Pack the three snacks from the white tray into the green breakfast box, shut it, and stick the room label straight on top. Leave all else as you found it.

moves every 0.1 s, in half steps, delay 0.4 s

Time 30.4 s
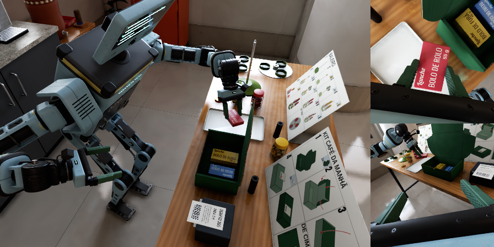C544 R445667376585527545547498412110e328669378 L555692458517590461408501461054e532670551

L473498421501466498500
L475502418501466498500
L477506419500466500500
L478506428498470499500
L482504443500476497500
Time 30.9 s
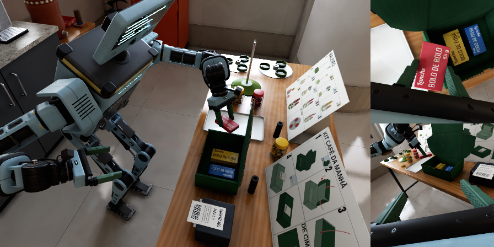C544 R445667376585527545547498412110e328669378 L545688442529591469426500433054e533667530

L486502461501484498500
L494502481500492500500
L499500494
hold
hold
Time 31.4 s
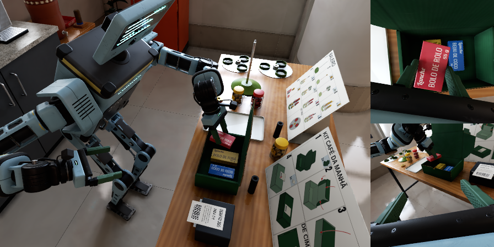C544 R445667376585527545547498412110e328669378 L539689421537590479449501414054e526664506

L507514500500490500500
L514532498500480500500
L520544497500474500500
L520548497500472500500
L517550497500480500500
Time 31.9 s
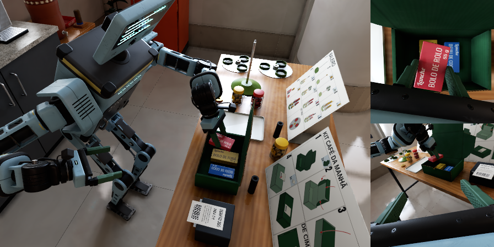C544 R445667376585527545547498412110e328669378 L538689419538590480452501412054e525663503

L511546498
L506540499500498500500
L502532501501498498512
L498516499
hold
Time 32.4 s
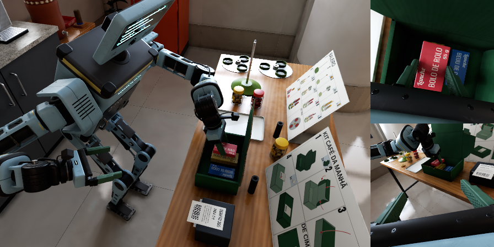C544 R445667376585527545547498412110e328669378 L543700418541591489472501404054e522668500

L500500500
hold
hold
L500476500
L499452502500502500500
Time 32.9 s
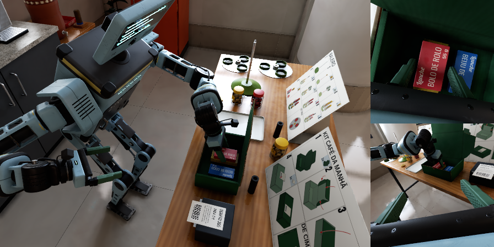C544 R445667376585527545547498412110e328669378 L543707418542590489473501404066e521671500

L495448506499512502500
L492456514499522502494
L491462523500528500500
L490462527500532500488
L489464529499534502500
L488466531499534502500
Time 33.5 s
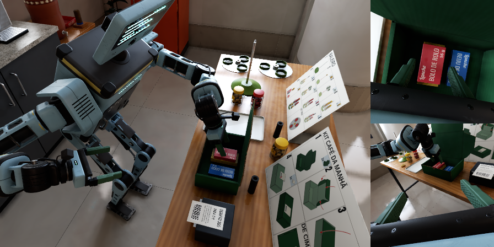C544 R445667376585527545547498412110e328669378 L543699418541590488470501405066e523667500

L488468531502532501500
L490470527502528501500
L493478520499522502500
L497486515499516502500
L497492508
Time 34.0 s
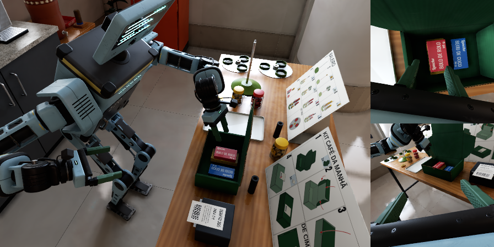C544 R445667376585527545547498412110e328669378 L539688427534590475440500420052e528665512

hold
hold
hold
R500498500
R500488500e507524500 L500488500e498490499
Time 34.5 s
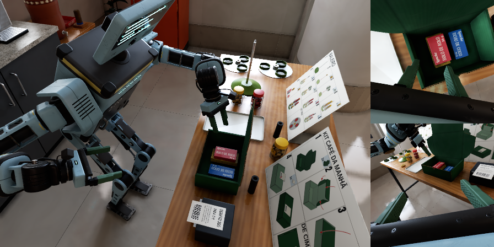C544 R445667376585527545547498412110e328669378 L538684431530591470428500430052e531663519

R498472499e518542498 L500470500e496472499
R498458499498500499500e524536498 L500454500e494456501
R498452499e528524495 L500450500e494450501
R498452499e531518495 L500452500e494450501
R500458500e530512497 L500460500e495456504
R500472500e528510503 L500476500e494464505
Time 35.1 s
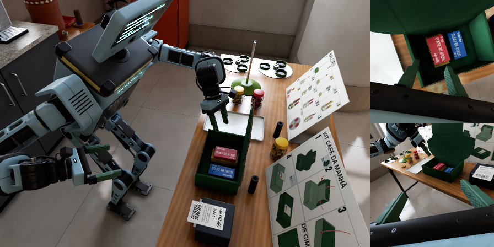C544 R445664376585527545548498412110e330673378 L538680431530591470429500430052e530660519

R501490498500502503500e524520505 L502494501
Re516518502
R500502500500500500500
hold
hold
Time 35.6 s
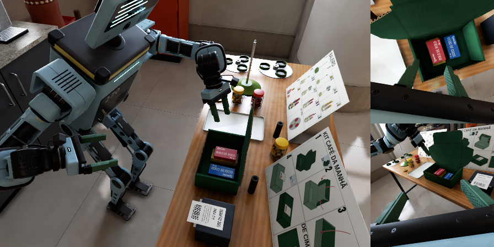C544 R445652376585526546548497412110e338678377 L538668431530591470429500430052e529647519

hold
B501498501
B501494503
B502490505
B503487507
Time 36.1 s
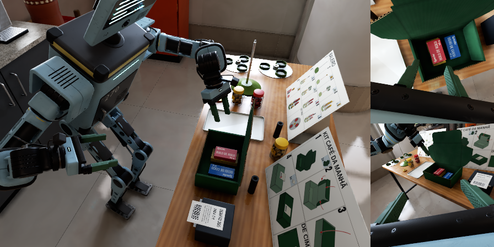C544 R445653376585527545547498412110e340681378 L538669431530591470429500430052e529647519

B504484509
B505480511
B505477512
B506474514
L498500499 B507471515
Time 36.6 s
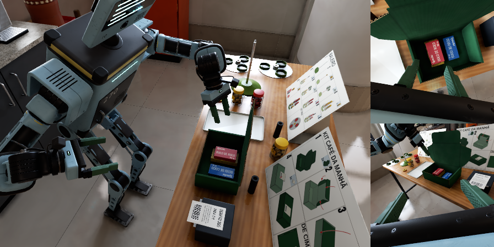C544 R446652372584527547549498413110e341681373 L538669429530591470430500429052e527647517

B507469517
B507467518
B508465519
B509464519
B509464520
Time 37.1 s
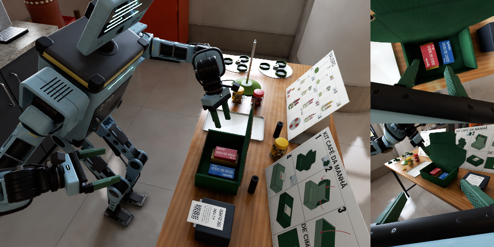C544 R449652360582527551553498416110e344681357 L538669422532591472434500425052e523647510

B509463520
B509463520
B509463520
B509463520
B508464519
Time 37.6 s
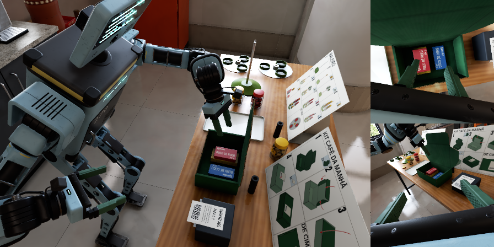C544 R454653344578527557560498420110e350681333 L538669412534591474440500420052e517647499

B508466518
B508468518
B507469517
B506472515
B506475513
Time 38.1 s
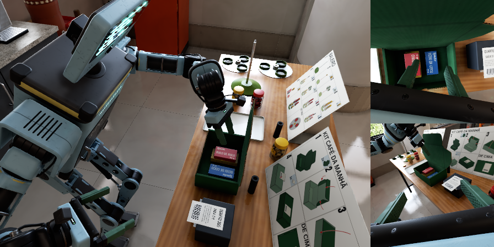C544 R461653328573527563566498425110e358681309 L539669402536591477446500416052e511647487

B505477512
B504480511
B504484509
B503488506
B502492504
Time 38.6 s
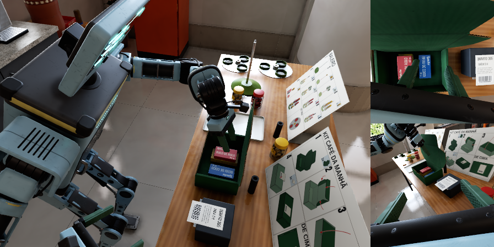C544 R467652316569527567570498429110e365681290 L541669395537591479451500413052e508647478

B501495503
hold
hold
hold
R519518504500494493500 L503496517500510500500
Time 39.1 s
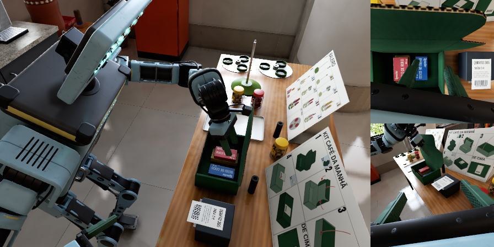C544 R470653310567527569572498431110e370681281 L542669391537591480453500412052e506647473

R540538506501488488500 L506490536502520501500
R557548514499484487500 L510488551502528501500
R568550522497482488488 L510486559502532501500
R577548531490482493500 L509486563502534501500
R579542534486484499481 L509484563502534501497
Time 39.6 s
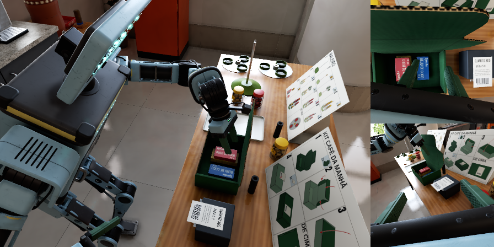C544 R473655311566524571574495433110e371681280 L542668394536591479449500414052e506647474

R567530534486488502500 L507486552500530503500
R552518530486492505500e563454471 L504490542500524503500
R547514527486492505500 L503492537500520500500
R547512524485494507484e565480488 L506490536500520500500
R546508526484494508500e570506501 L508492537502520501500
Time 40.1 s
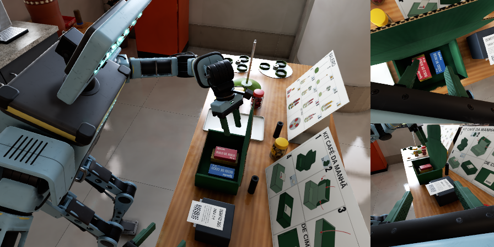C544 R492668319555526580584486447083e386676272 L545664410528591471425502434049e504647490

R543504529486494509500e580528516 L506490536502520501500
R547504531486494509486e587536526 L508490537502522501497
R557502541481494513500e611536538 L510490544502526501500
R568498549476492517492e630514545 L517486552502530501500
R572494554473492517500e634484547 L521486552502534501500
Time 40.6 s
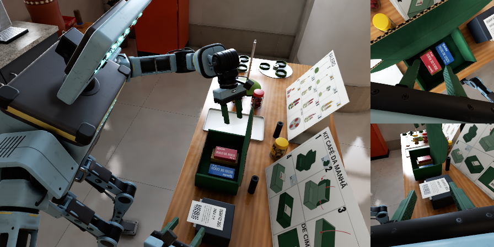C544 R504671326547538580588485455067e405670267 L546662419521592467414501448049e501646498

R572488554473492517500 L527486549502536501500
R571484556472494519500 L530488544502536501500
R571480556472496519500 L536490539500536500500
R566478552474496516500 L543494533500534500500
R559476548477496515500 L545500530503534500500
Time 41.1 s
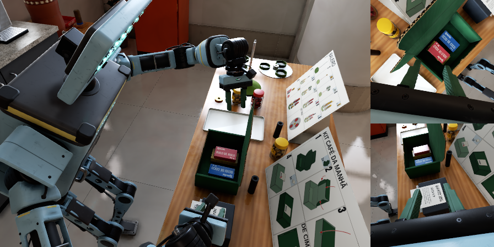C544 R521671338534559573593490465045e437675278 L550658432511593464404501473046e499644503

R545480537482498512500 L546504526503534500500
R530486527487500508500 L544508522503532500500
R518494513492500504500 L536508516503524500500
L525506510501516498500
R500500500 L513504507501508498500
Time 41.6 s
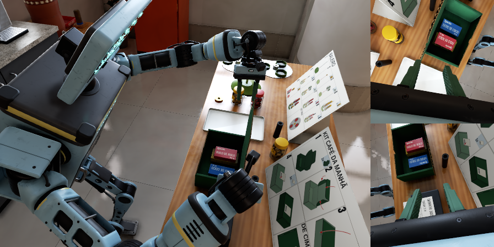C544 R541665354516582555596499473045e467659296 L562656443497593465401501510046e502639497

hold
hold
L501500498500500500500
hold
hold
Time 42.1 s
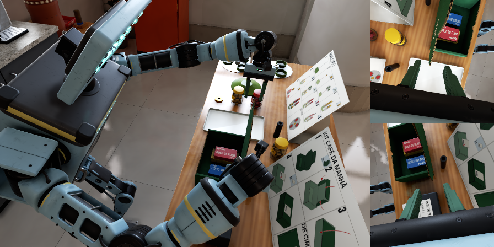C544 R544664357514585551596500473045e472653303 L569658447491594467404500527046e505633486

R504518515500500500496 L502522497500498500494
R509534529500500500485 L504542495500498500484
R511542533 L501548491
R509538526500500500492 L499542487500498500492
R505534521 L497536488
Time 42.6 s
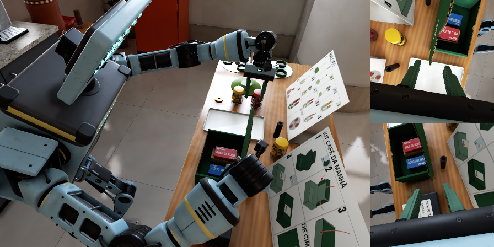C544 R544664357514585551596500473044e472654302 L569658447491594467404500527046e505633486

R504528518500500500478 L497530490500500500478
R505518511 L499518494
R502508504
L501504498
hold
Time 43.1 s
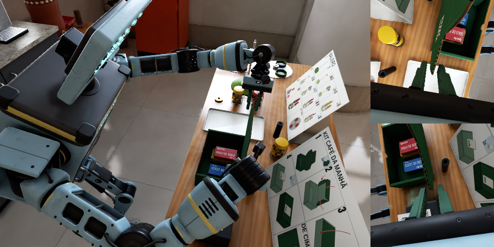C544 R546675364514585551596500473015e473658306 L569670444491594467403500525015e505640488

hold
R498506503501510498500 L497504500500490500500
R494506505501520498500 L493504500500480500500
R488506506500528497500 L490504500502472501500
R487506508501534498500 L487504501502466501500
R487506511501536498500 L486504499500464500500
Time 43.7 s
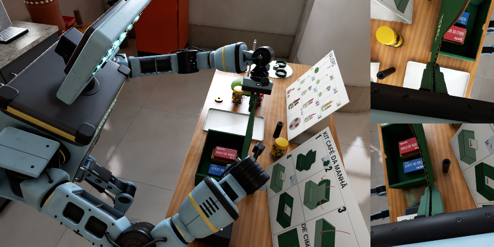C544 R546676365514585551596501473002e474659307 L569671443491594467403500526002e504641488

R487506511500538497500 L486506499502462501500
R487506511500538497500 L487506498502462501500
R489506512501536498500 L487506498500464500500
R491506513501536498500 L487506498500464500500
R491508513500538497500 L488506496502462501500
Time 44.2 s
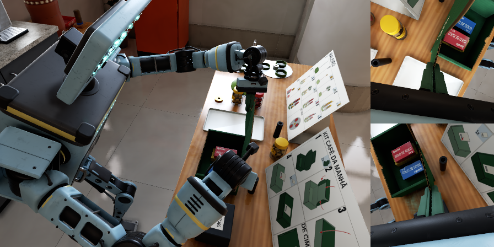C544 R542676367527585545586500449002e470663302 L566671444501594465400501500002e501646498

R492508514500538497500e502514511 L486506495500462500500
R492508514500536497500e506514516 L486506495500464500500
R492508514500536497500 L486506495500464500500
R492508514500538497500 L486508495500462500500
R494510515501538496500 L486508495498462499500
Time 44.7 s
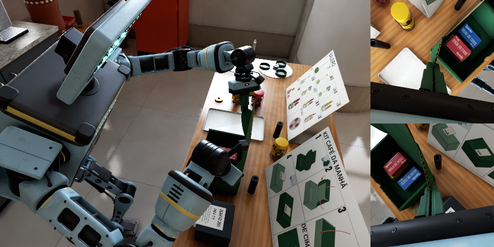C544 R539676370543584533563498423002e468665301 L562671443515593467406503466002e498649506

R494512515500538493500 L486508495498464496500
R493512517500538493500 L486510495496464495500
R493512517501536491500e513500527 L486510495496464495500
R494514515500536490500e515488521 L487512493495464494500
R497514515501536488500e516480522 L487512493495464494500
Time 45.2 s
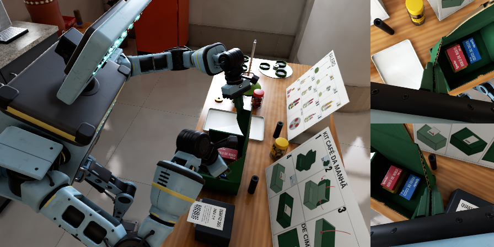C544 R536676374555582517534497406002e470667306 L557672441528592472423504436002e495651510

R497514515503538490500e518474523 L487512493493462493500
R497516515502538487500e520470527 L487514493491462491500
R497518515502536484500e519476528 L486516495491464489500
R495520514503532482500e516482529 L485518497489468487500
R493522510501526478500e512486524 L484522501488474482500
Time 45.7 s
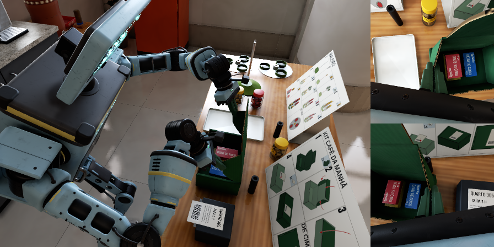C544 R533678380565576498502496400002e474666313 L553673439544587478448505415002e493653513

R491526506497518473500e509488519 L484526506489482477500
R488528503494512471500e508488513 L483530507490490473500
R487528501494508471500e508482513 L483530510491494471500
R487524501495506476500e511468515 L486526509494494478500
R492516497496504485500e512458518 L490520507496496485500
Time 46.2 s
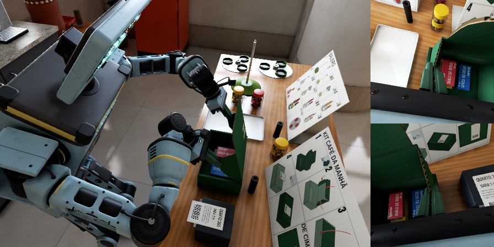C544 R531681385575562479473500404002e479660320 L548676437562577483475500403002e490658515

R496510495497504490500e508472513 L495514506499498492500
hold
hold
hold
L500500500500500500500
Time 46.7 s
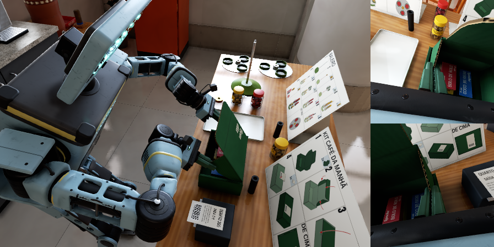C544 R528688386588540474470503405002e482652324 L543682437579558480478497403002e483665522

hold
hold
hold
L500500500500500500500
hold
hold
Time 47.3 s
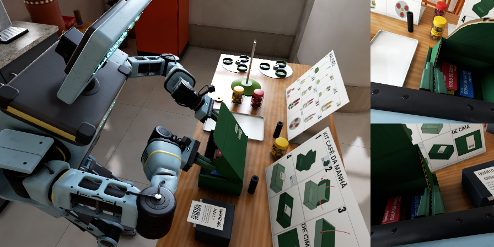C544 R527688386588539474470503405002e482651324 L543682437580556479477498403002e482666523

hold
L500500500500500500512
hold
hold
hold
L496498502499498502500
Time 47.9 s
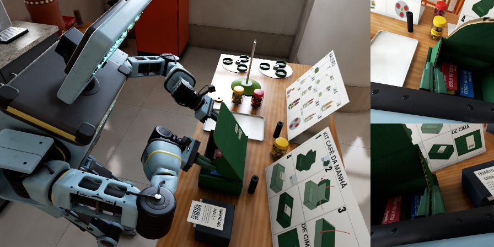C544 R527688386588539474470503405002e482651324 L543682437580556479476498403002e482666523

L479490509498494503500
L461480516
L458478514
L466476510502502501500
L483468510506510502500
L496460512510518503500
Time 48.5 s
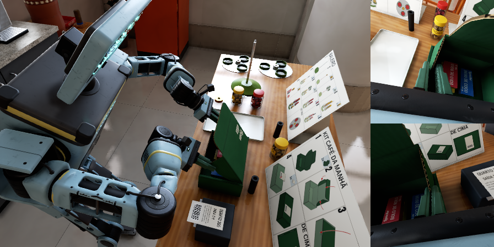C544 R527688386588539473469503405002e482651324 L540681438580557480478497402014e482665523

L499450512512526504500
L497442510514530505500
L494440508515532506500e490450520
L492442504515534506505e493454513
L492448497515534506500e501464506
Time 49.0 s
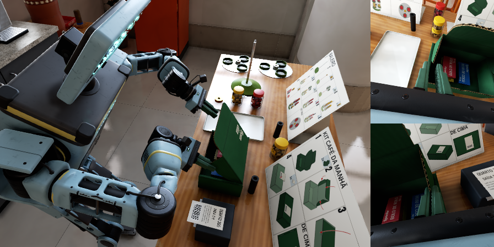C544 R527688386588539472469503405002e482651324 L533673442578559478472501404014e479660528

L493452493516532504513
L497458488516532504500
L501462481515532506509
L506468475515534506500
L511472471516534504510
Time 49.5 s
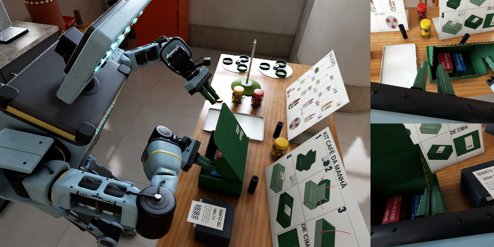C544 R527688386588539472469503405002e482651324 L532657444566567465444512418019e477648533

L516478467516532504500
L520482462516532504509
L522488462516532504500
L524492460516532504509
L525496459516532504500
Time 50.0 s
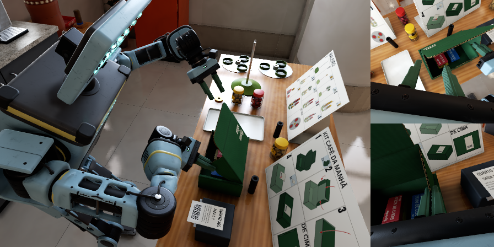C544 R527688386588539472469503405002e482651324 L532647438551576458421521442047e485643526

L525500459516532504503
L525504459516532504500
L524506460515532503500
L520512462514532505500
L517516463515532506500
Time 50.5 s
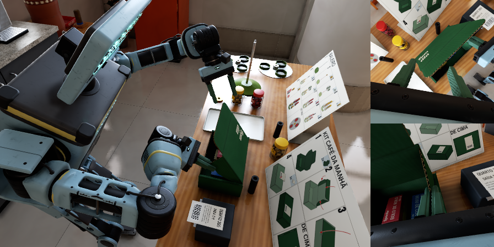C544 R527688386588539472469503405002e482651325 L538644427534585459407524473065e495638511

L515520466516530504500
L509520470513526502500
L506518477510520503500
L506514485506514502500
L503506492503506500500
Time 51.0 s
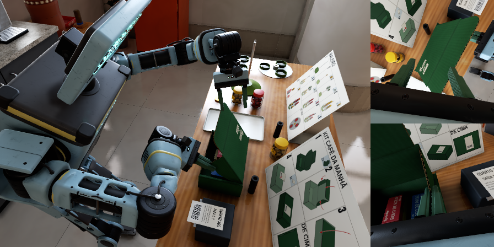C544 R527688386588539472469503405002e482651324 L544647417517592464402521507068e503635494

L501502498
hold
L500500500500500500500
L498506499
L488522496
